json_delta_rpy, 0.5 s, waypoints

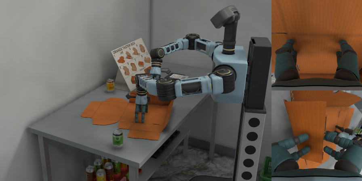R 453 -99 118, 0 49 -87, -1 87 49, 34, tips 19 -25 110, 19 25 109, -19 25 109, -19 -25 109. L 500 53 14, 1 0 -100, 1 -100 0, 112, tips 18 66 131, 19 -66 131, -19 -66 131, -19 66 131. Base. Camera 163 1829 922, 19 -90 -38, -98 -20 0

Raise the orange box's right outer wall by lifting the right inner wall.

{"right": {"position": {"x": 0.8, "y": 6.3, "z": -1.4}, "rotation": {"roll": 0.9, "pitch": 0.1, "yaw": 0.0}, "grip": 0.35, "thumb": {"thumb_x": 0.0, "thumb_y": -5.3, "thumb_z": 4.5}, "index": {"index_x": 0.0, "index_y": 6.1, "index_z": 5.1}, "middle": {"middle_x": 0.0, "middle_y": 6.1, "middle_z": 5.0}, "ring": {"ring_x": 0.0, "ring_y": -5.9, "ring_z": 4.9}}, "left": {"position": {"x": -0.4, "y": 0.3, "z": -11.0}, "rotation": {"roll": -0.2, "pitch": 0.1, "yaw": -0.1}, "grip": 0.91, "thumb": {"thumb_x": 0.0, "thumb_y": -7.4, "thumb_z": 0.5}, "index": {"index_x": 0.0, "index_y": 9.5, "index_z": 1.2}, "middle": {"middle_x": 0.0, "middle_y": 11.9, "middle_z": 1.7}, "ring": {"ring_x": 0.0, "ring_y": -9.6, "ring_z": 1.0}}}
